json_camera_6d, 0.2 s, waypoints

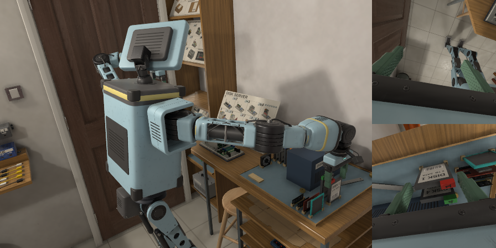R 585 218 1072, 11 92 38, -86 28 -43, 84. L -163 -220 1720, 12 92 39, 57 26 -78, 110. Base. Camera 791, -12 -92 -39
{"right": {"position": [0.585, 0.218, 1.072], "rotation": [0.506, 0.278, -0.816, -0.855, 0.285, -0.433], "gripper": 0.084}, "left": {"position": [-0.163, -0.220, 1.720], "rotation": [0.811, -0.311, 0.496, 0.574, 0.256, -0.778], "gripper": 0.110}, "base": [0.000, 0.000, 0.000]}

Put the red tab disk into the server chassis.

{"right": {"position": [0.587, 0.237, 1.080], "rotation": [0.511, 0.275, -0.814, -0.850, 0.299, -0.433], "gripper": 0.084}, "left": {"position": [-0.162, -0.220, 1.721], "rotation": [0.810, -0.315, 0.494, 0.574, 0.254, -0.779], "gripper": 0.110}, "base": [0.000, 0.000, 0.001]}
